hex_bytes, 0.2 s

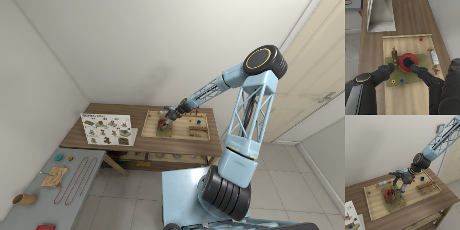R -62 799 628, -58 79 19, 24 -6 97, 38, tips 0 -32 175, 30 122 159, 0 30 178, -30 124 157. Camera 997, 0 76 64, 100 0 0

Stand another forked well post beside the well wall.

6DD91F7216F27E595CBED800800800800800800800800800800800800
